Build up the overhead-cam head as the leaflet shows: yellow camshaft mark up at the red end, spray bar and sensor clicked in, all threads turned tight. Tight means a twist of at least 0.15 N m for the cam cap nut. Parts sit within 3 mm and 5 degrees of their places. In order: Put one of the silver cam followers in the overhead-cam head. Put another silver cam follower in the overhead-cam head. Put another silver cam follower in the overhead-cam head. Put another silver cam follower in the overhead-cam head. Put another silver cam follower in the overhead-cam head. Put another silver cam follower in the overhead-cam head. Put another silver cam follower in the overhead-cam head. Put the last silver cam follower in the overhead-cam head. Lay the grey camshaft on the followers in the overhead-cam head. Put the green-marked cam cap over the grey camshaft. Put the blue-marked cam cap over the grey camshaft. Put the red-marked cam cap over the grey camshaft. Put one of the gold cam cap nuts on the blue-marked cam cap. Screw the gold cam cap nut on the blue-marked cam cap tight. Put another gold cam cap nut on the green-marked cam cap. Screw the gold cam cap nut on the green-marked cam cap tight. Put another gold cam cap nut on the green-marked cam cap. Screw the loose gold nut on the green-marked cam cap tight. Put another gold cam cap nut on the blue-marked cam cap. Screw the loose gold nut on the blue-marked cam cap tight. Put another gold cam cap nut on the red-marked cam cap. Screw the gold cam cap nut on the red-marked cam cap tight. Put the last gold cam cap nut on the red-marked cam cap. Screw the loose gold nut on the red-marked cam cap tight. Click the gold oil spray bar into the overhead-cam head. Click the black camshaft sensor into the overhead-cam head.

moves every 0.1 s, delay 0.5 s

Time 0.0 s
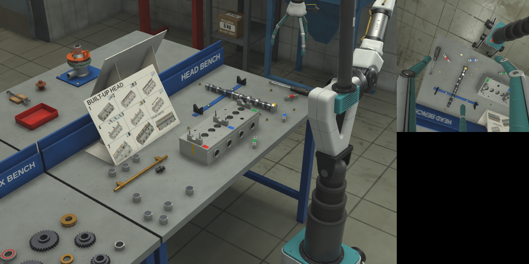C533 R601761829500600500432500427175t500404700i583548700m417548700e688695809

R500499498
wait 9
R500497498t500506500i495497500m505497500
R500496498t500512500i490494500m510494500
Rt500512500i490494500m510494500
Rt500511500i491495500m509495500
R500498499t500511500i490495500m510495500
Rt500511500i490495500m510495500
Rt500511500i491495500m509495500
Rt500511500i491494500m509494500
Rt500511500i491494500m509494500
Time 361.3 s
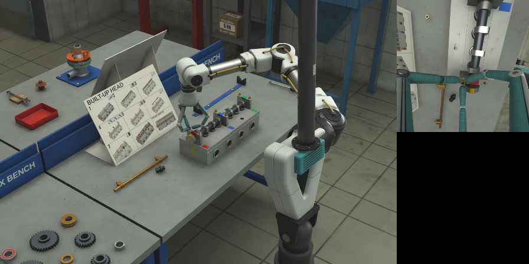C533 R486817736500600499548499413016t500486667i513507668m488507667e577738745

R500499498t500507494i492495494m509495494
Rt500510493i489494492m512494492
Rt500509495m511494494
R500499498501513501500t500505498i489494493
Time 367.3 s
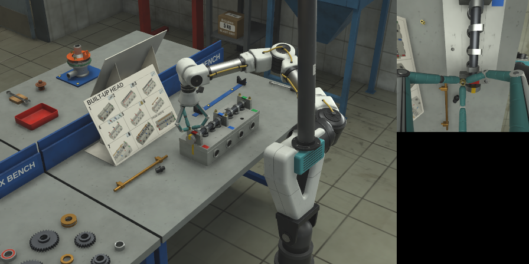C533 R486817736500600499548499412016t500486667i513507667m487507668e577738745

Rt500504497i496497497m505497496
Rt500508495i494496495m509495494
Ri493496495
R500499499500504500500t500506497m508495496
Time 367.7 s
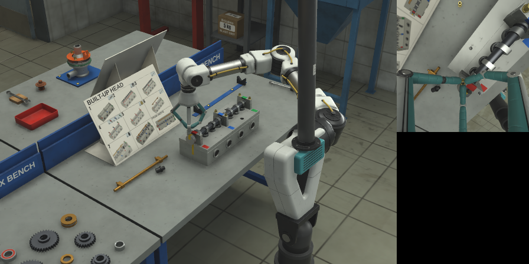C533 R486817736500600500588500453008t500490668i509505667m491505668e577739746

R500499499500524500500t500503500
R500500499500547500500i493496496e500496499
R500500499500565500500t500504499i492496495m510495494
R500500499500573500500i491495495m511494494e500492498
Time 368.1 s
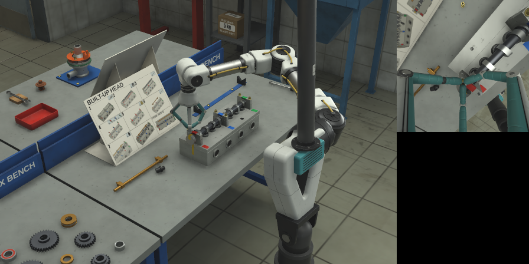C533 R486817736500600500590500456006t500491666i508504667m492505667e577739746

R500500499500576500500t500505498i490495494m511494493
R500500499500577500500i489494493m512493492e499491498
R500500499500578500500
R500500499500578500500
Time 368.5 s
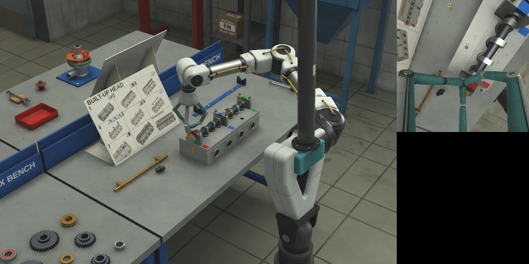C533 R486817736500600500573500431004t500494665i508505666m492505667e577739745

R500500499500577500500
R500500499499577500500e500488496
R500500499499577500500
R500500499500577500500e498484494
